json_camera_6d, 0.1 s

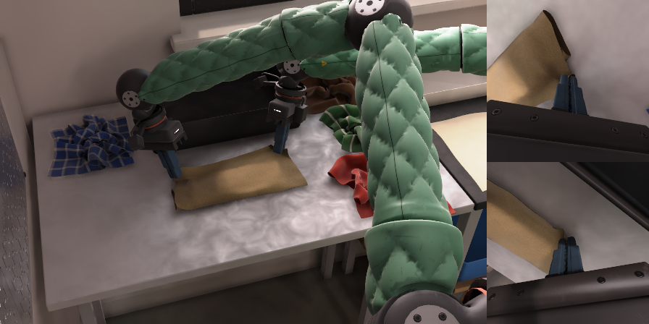R 83 -34 1433, -15 89 42, 44 -32 84, 2. L -152 22 1368, 31 82 49, -82 -2 56, 2. Camera 943, 0 -75 -66
{"right": {"position": [0.083, -0.034, 1.433], "rotation": [-0.883, -0.312, 0.350, 0.444, -0.320, 0.837], "gripper": 0.002}, "left": {"position": [-0.152, 0.022, 1.368], "rotation": [-0.472, 0.578, -0.666, -0.825, -0.022, 0.565], "gripper": 0.002}}

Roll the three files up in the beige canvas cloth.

{"right": {"position": [0.082, -0.037, 1.436], "rotation": [-0.883, -0.305, 0.356, 0.447, -0.322, 0.834], "gripper": 0.000}, "left": {"position": [-0.153, 0.021, 1.371], "rotation": [-0.471, 0.577, -0.667, -0.820, -0.009, 0.572], "gripper": 0.000}}
